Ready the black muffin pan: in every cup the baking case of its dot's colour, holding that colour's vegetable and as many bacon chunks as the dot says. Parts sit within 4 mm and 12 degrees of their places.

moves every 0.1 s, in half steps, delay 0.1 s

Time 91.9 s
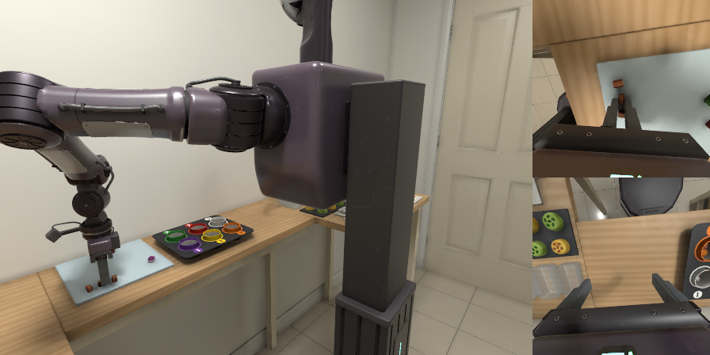C513 R503580535500600500430500428110e575491531 L392608414500600500445500584011e412501353

L501480499500498500496
L504468504500496500509
L512456514500490500500
L526452539500472500497
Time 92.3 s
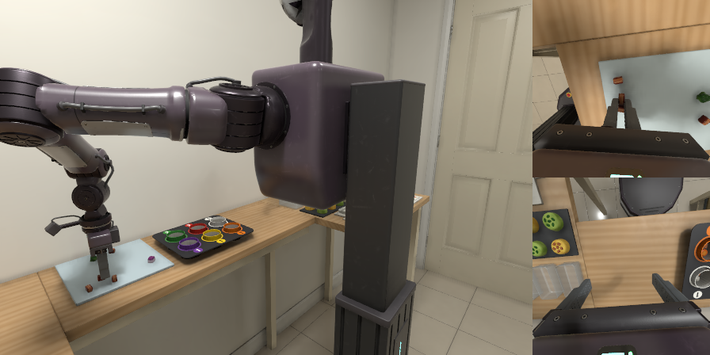C513 R503580535500600500430500428110e575491531 L393602415500600500442500581011e413499352

L541454567500454500509
L556464592500438500500
L566476607500426500509
L571488614500420500500e489502613
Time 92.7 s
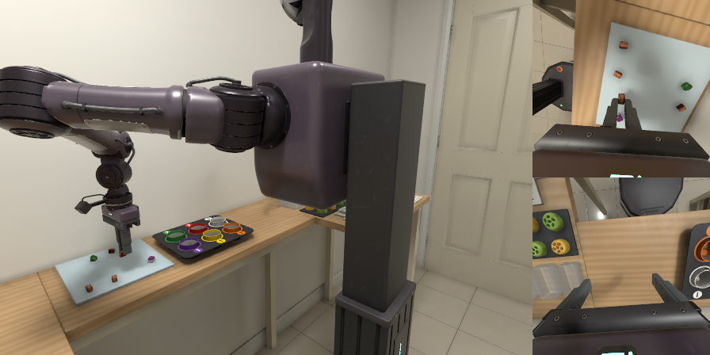C513 R503580535500600500430500428110e575491531 L402595431500600500416500555012e411498360

L571496614500418500500e496502618
L571498614500418500500e507494623
L572498613501418499500e517500621
L571496614503418500500e530500622
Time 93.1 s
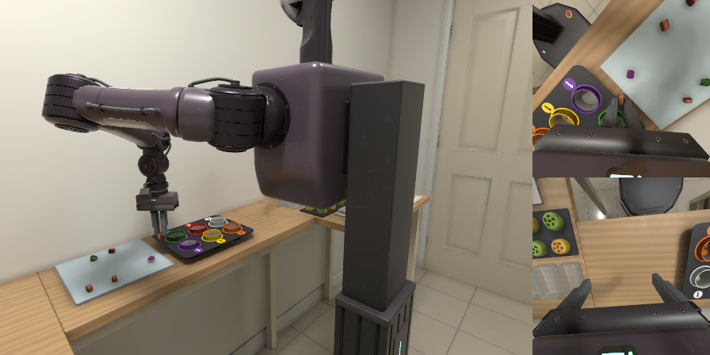C513 R503580535500600500430500428110e575491531 L419594460500600499401500489012e411498392

L568498612500420500500e540506621
L563502602500426500500e548506612
L557506591503434500500e550510595
L540508563503454500500
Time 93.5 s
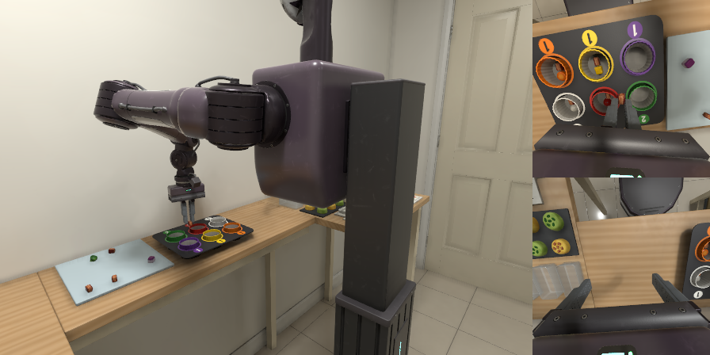C513 R504580535500600500430500428110e575491531 L432594481500600499418500443012e418498411

L523510533500472500500
L509508511501486501500
L500506500
hold
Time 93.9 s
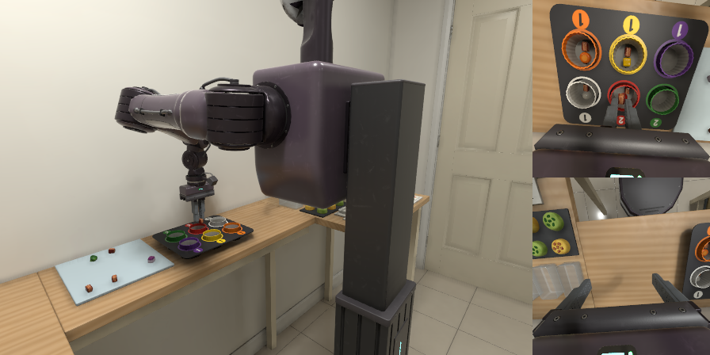C513 R504580535500600500430499428110e575491531 L436596488500600500430499428012e424501420

L500500497
hold
hold
hold
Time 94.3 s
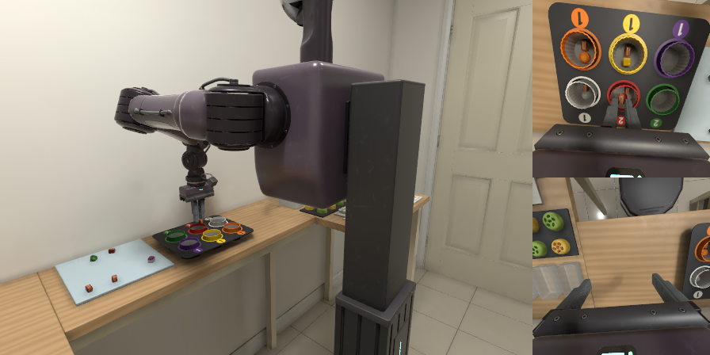C513 R504580535500600500430499428110e575491531 L436597488500600500430500428012e424501420

hold
L500498494
L498498493
hold
hold
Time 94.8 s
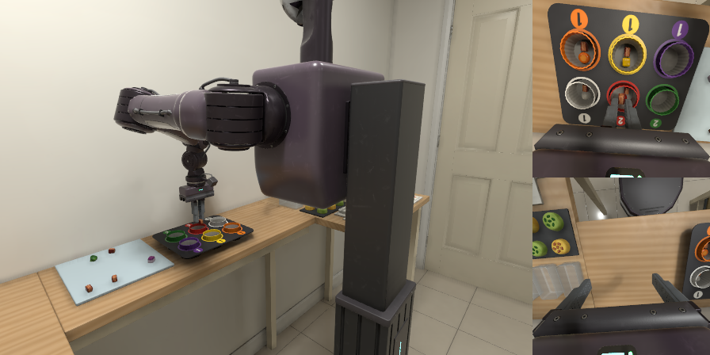C513 R504580535500600500430499428110e575491531 L436597488500600500430500428012e424501419

hold
L500508497
L500520497
L501530496
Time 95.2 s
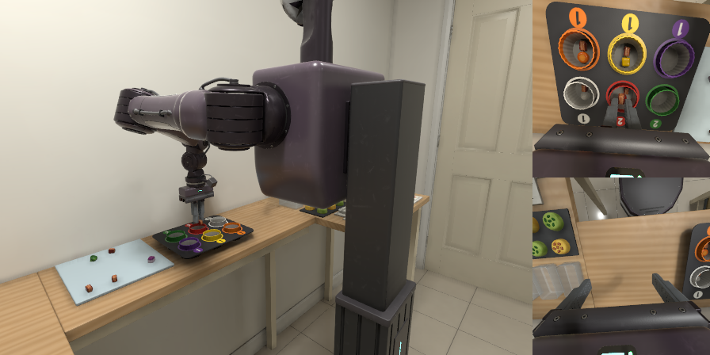C513 R504580535500600500430499428110e575491531 L436599488500600500430500428012e424502420

L501532499
L503530500
L503524500
L501516499
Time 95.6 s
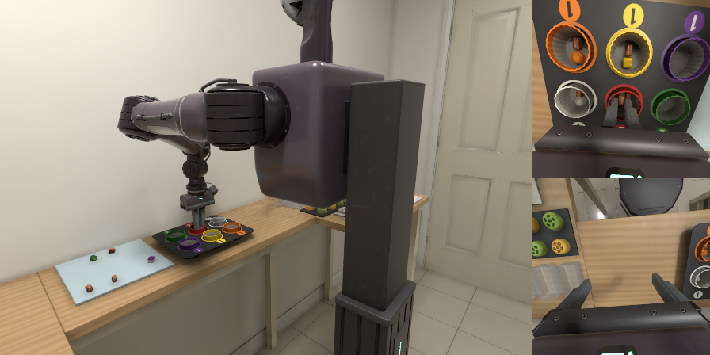C513 R504580535500600500430499428110e575491531 L436605488500600500430500428012e425506421

L500508497501500499510
L501502496501500499503
L501498496500500500500
L500498497
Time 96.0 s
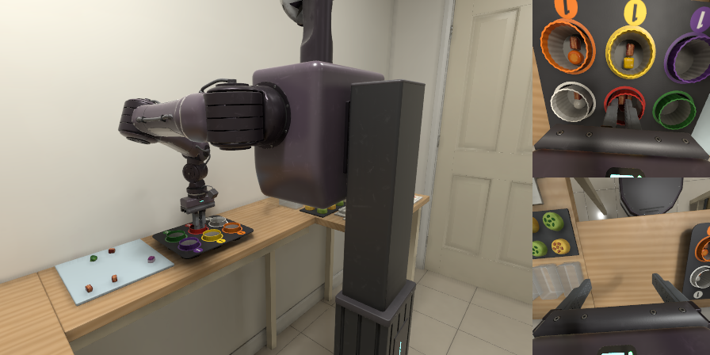C513 R504580535500600500430499428110e575491531 L436607488500600500430500428012e425507421

hold
L501498499500500500497
hold
hold
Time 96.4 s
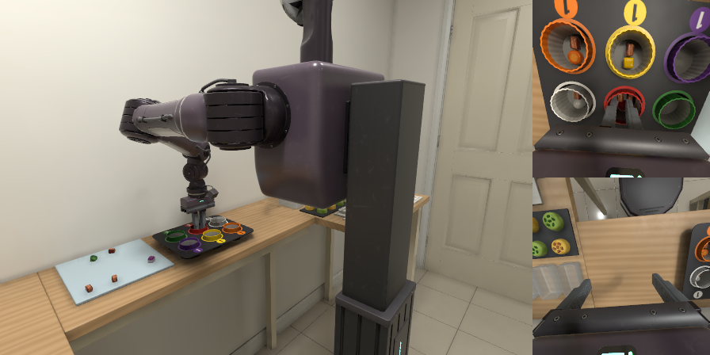C513 R504580535500600500430499428110e575491531 L436607488500600499430499428019e425507422

L501498496501500499497
hold
L500500497
L500500497500500500496
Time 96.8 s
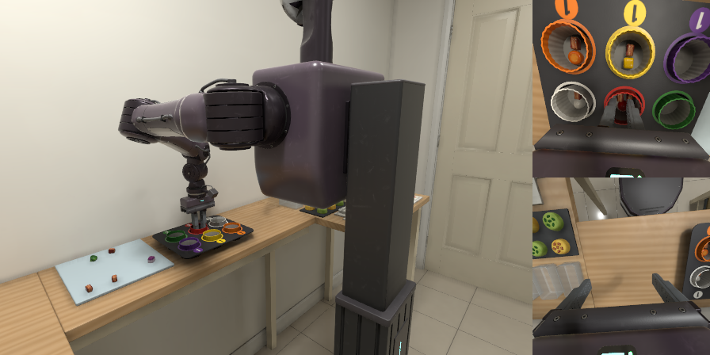C513 R504580535500600500430500428110e575491531 L436607488500600500430500428018e425507421

hold
L500496497
L498488496
L496476493
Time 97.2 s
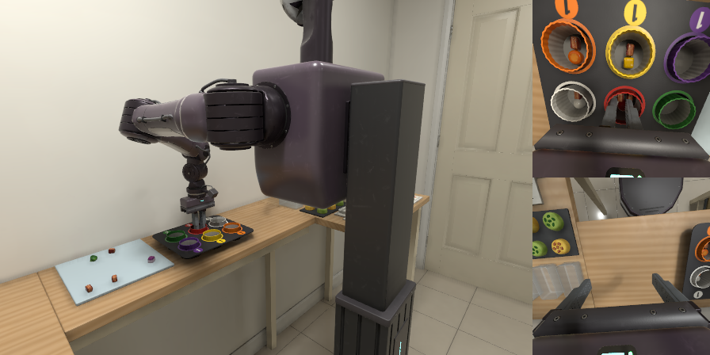C513 R504580535500600500430499428110e575491531 L436606488500600500430500428014e425507421

Re493502502 L497462492e497474497
L498454493500500500515
L500460492500504500500
L495472485500508500500
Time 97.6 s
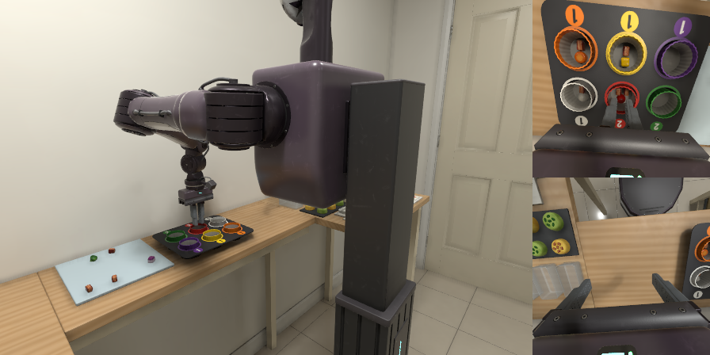C513 R504580535500600500430500428110e575491531 L435598487500600500430500429014e424502420

L482484461500520500500
L466494434500536500500
L450498408500550500500
L442500390500558500500e461476408
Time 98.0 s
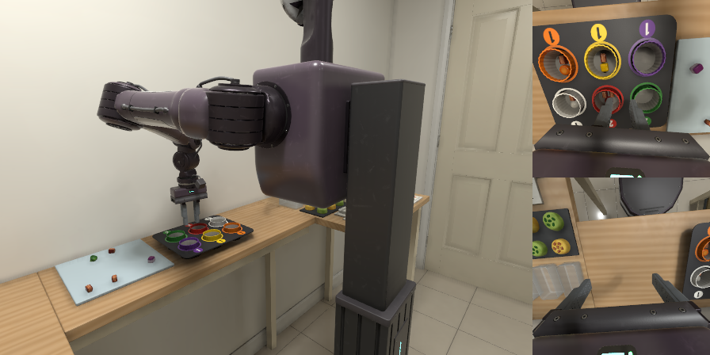C513 R504580535500600499430499428110e575491531 L430596477500600500417500445029e419499412

L439498384500562500500e468470400
L439498384500562500500e476476400
L444504394500558500500e485484408
L453510408500550500500
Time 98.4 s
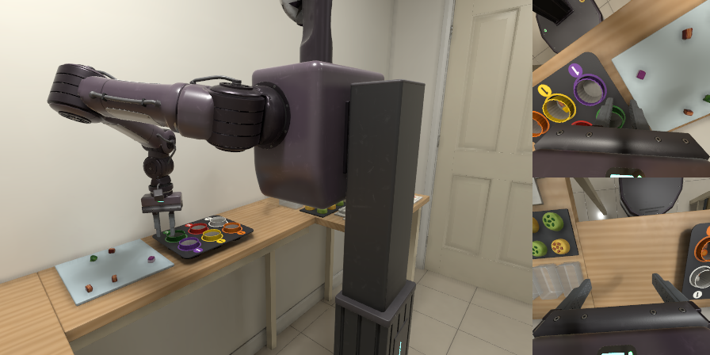C513 R504580535500600500430499428110e575492531 L415596450500600500400500492029e411492384

L466516434499536501500
L478520460499522501500
L492518482
L498512493
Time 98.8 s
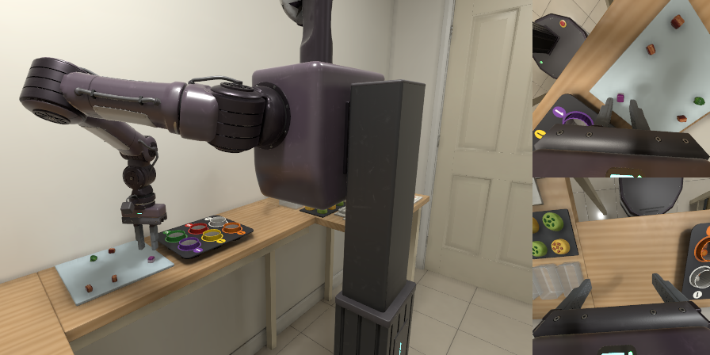C513 R503580535500600500430500428110e575492531 L410600440500600500401500511029e410493376

L501504499500500500500
L501500499
hold
hold
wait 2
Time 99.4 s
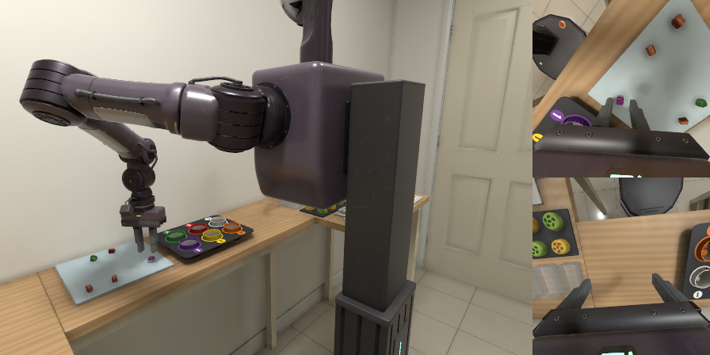C513 R503580535500600500430500428110e575492531 L410601440500600500401500511029e410493376

L503500500
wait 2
L501498499
hold
L501500499
L501508499
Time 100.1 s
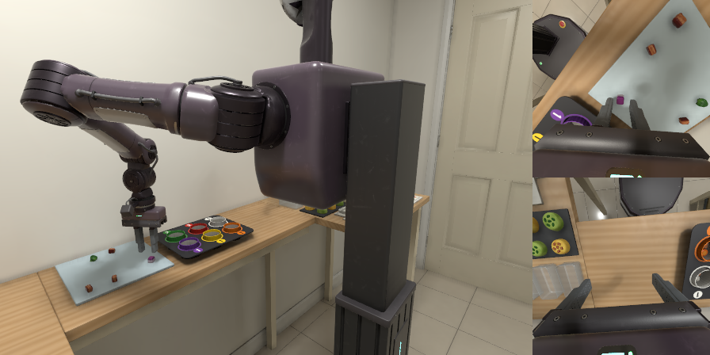C513 R503580535500600500430500428110e575492531 L410601441500600500401500511029e410494376

L503520497500500500497
L501526496
L501528496
L503522497500500500497
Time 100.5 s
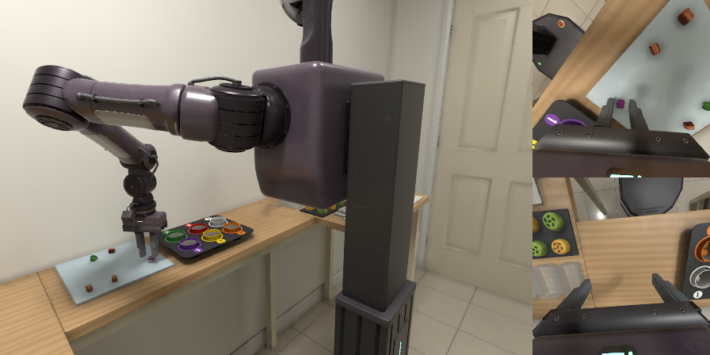C513 R503580535500600500430500428110e575492531 L410606440500600500401500511026e410496377

L501512499
L501504499500500500497
hold
L501498499500500500497
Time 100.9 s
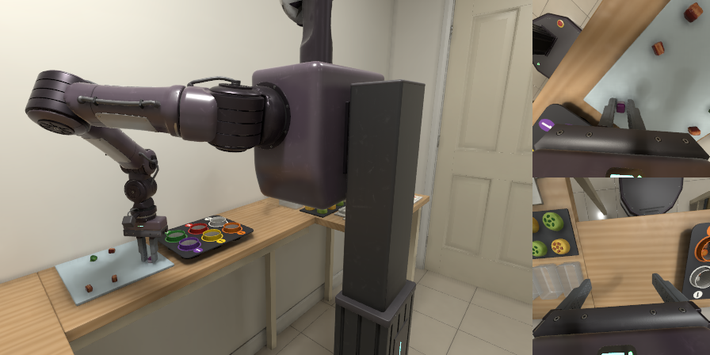C513 R503580535500600500430500428110e575492531 L410608440500600500401500511020e410497378

hold
L501500499501500501497
hold
L500498497500500500497
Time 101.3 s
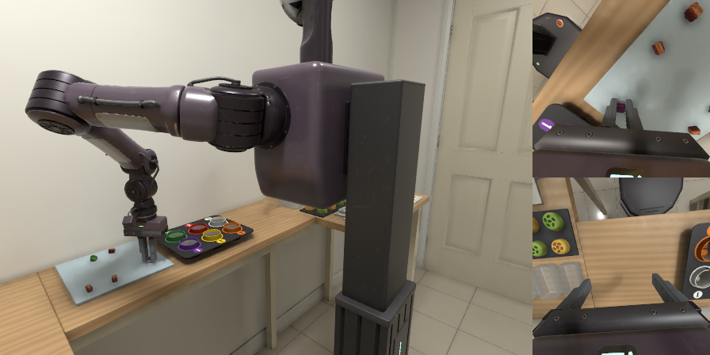C513 R503580535500600500430500428110e575492531 L410608440500600500401500511015e410497378

L500490497
L501480499
L507468501500496500496
L514458505500488500509
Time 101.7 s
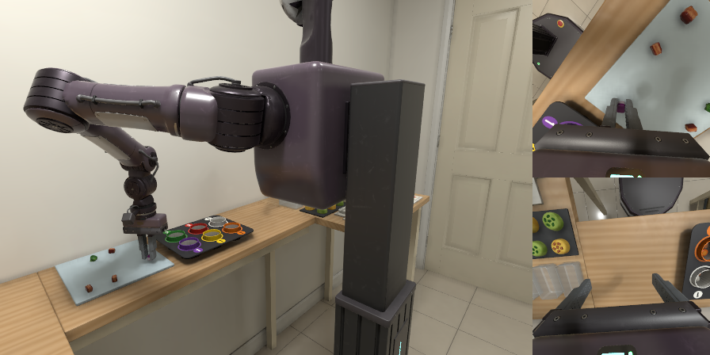C513 R503580535500600500430500428110e575492531 L410606440500600500401500511014e410497377

L527452518500470500500
L546454530500452500500
L565464542500434500500
L575478549500424500500
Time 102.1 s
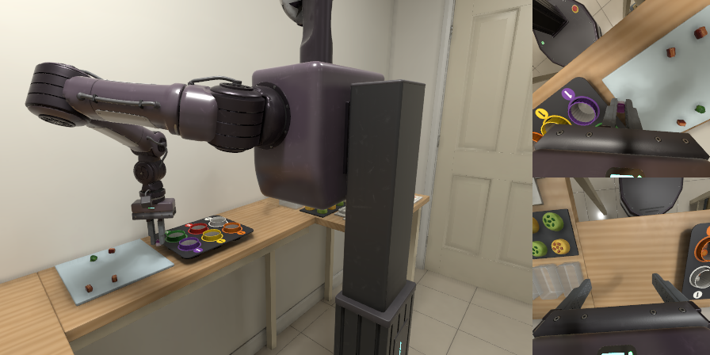C513 R503580535500600500430500428110e575492531 L418596446500600500401500483014e410494378

L572492549500424500500e507508565
L563502544500432500500
L546508530501450499500
L529510516501470499500
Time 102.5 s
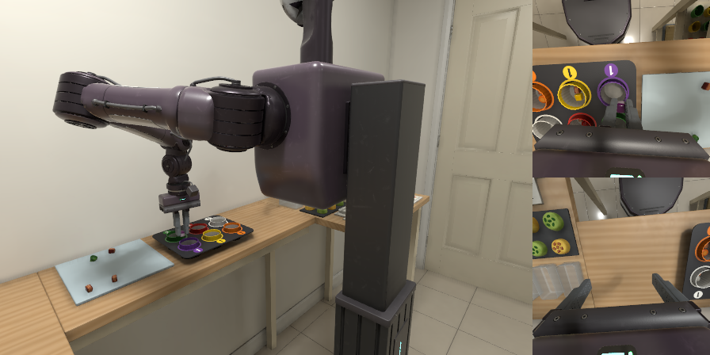C513 R504580535500600500430499428110e575492531 L433595456499600500423499436014e411496391

L513510504501486499500
L503506500
L500504497
hold
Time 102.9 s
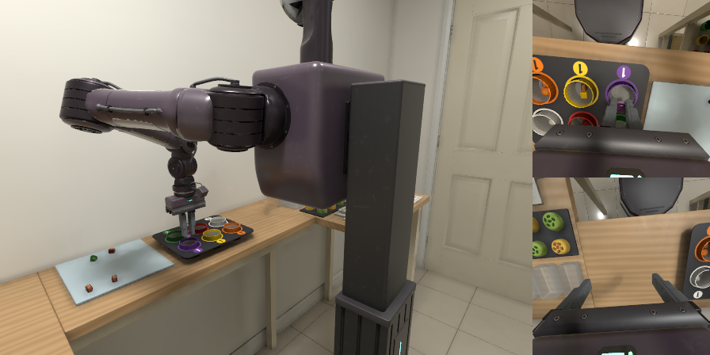C513 R503580535500600500430500428110e575492531 L435597458500600500430500428014e412498394

hold
hold
L499508499
L499520499
L500532497
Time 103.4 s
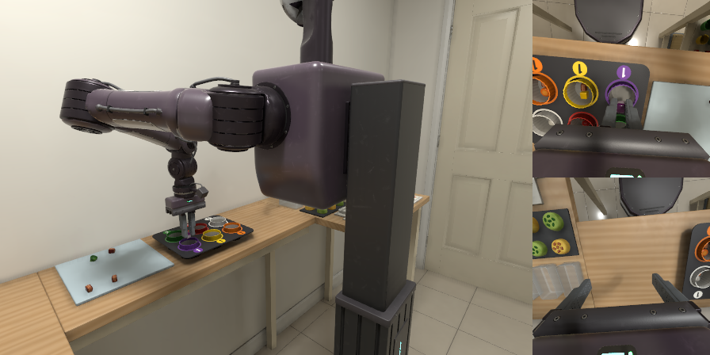C513 R504580535500600500430499428110e575492531 L435598458500600500430500429014e412499394

L500538497
L497534497
L500526497500500500510
L500518497500500500507
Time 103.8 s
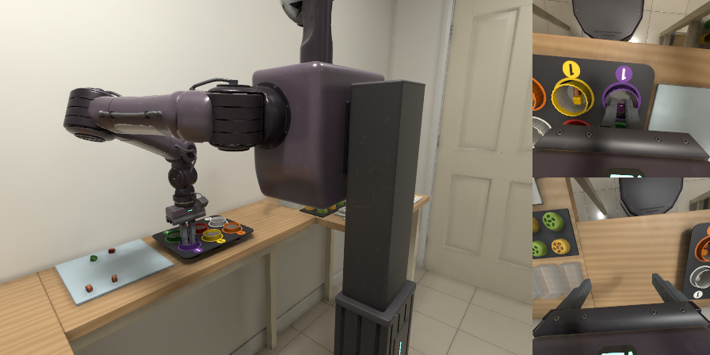C513 R504580535500600500430499428110e575492531 L434605458500600500430500429014e412503395

L500510497
hold
hold
hold
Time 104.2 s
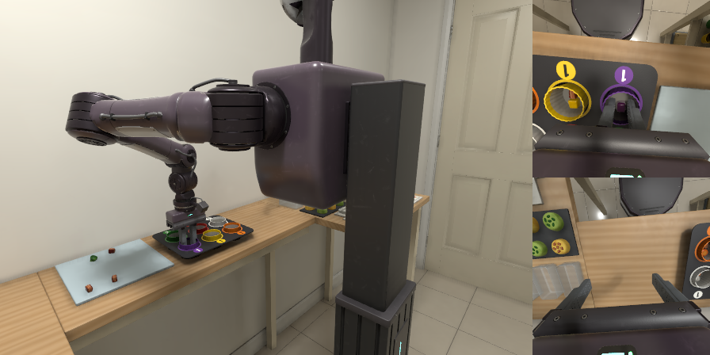C513 R504580535500600500430499428110e575492531 L434608458500600500430500429021e412505396

hold
hold
L503486497
L504472496e501480501
L504458496
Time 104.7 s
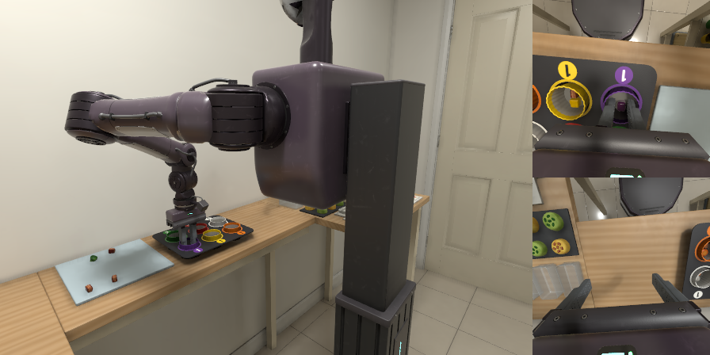C513 R503580535500600500430499428110e575492531 L435605458500600500430500429021e412503395

L501452496
L494456492
L486468486
L465484467500498500500
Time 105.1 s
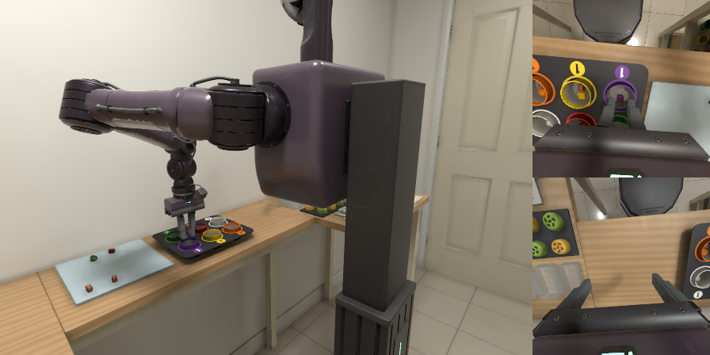C513 R504580535500600500430499428110e575491531 L434596456500600500430500429021e411498392

L442494445
L422498423500496500500e491496417
L412500410e496494408
L406500405500496500500e502496402
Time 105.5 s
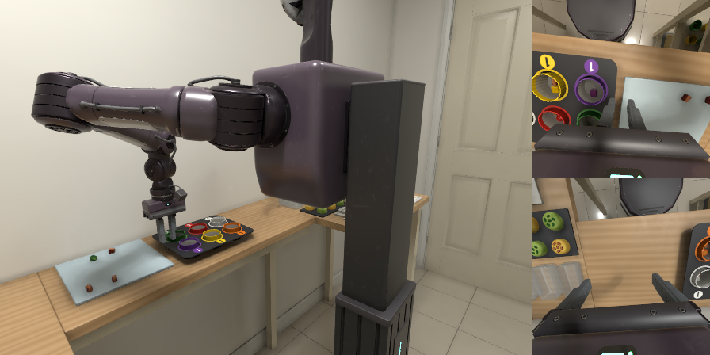C513 R503580535500600500430499428110e575491531 L420596444500600500432500427021e410498380

L404498403e509498409
Re492496500 L406498405499496501500
L409500407499496501500
L414504413
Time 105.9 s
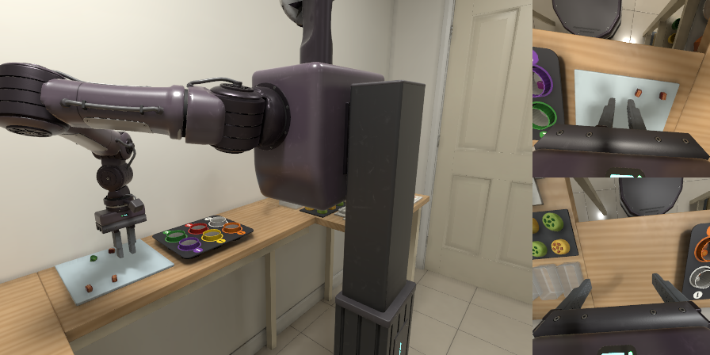C513 R503580535500600500430500428110e575492531 L399595423500600500434500425021e411497359

L426510424500498500500
L448516445
L470520468499498501500
L488516486
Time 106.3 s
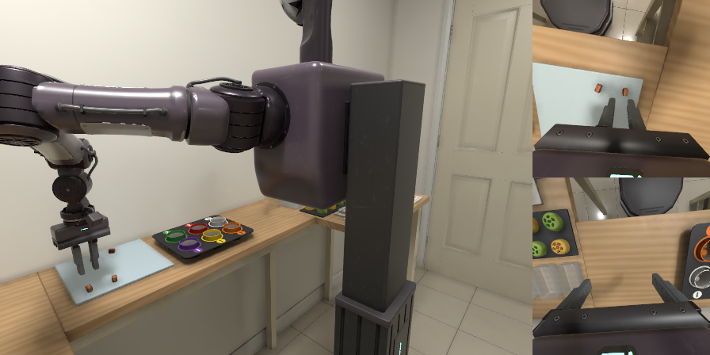C513 R503580535500600500430500428110e575491531 L384599409501600500435501424021e414499348

L498510496
L503506500
L503500500501500501500
hold
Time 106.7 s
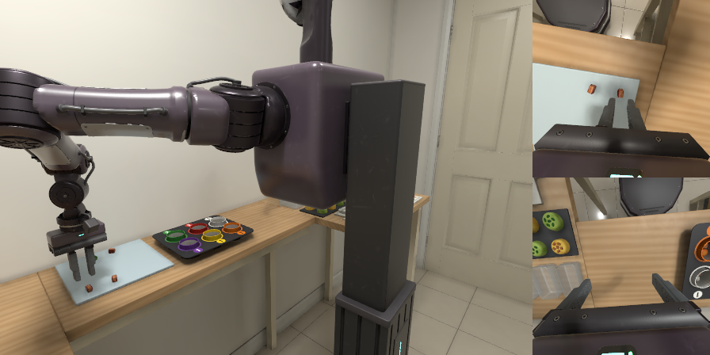C513 R503580535500600500430500428110e575491531 L383601408500600500435500424021e414500348

hold
hold
hold
L501498501
hold
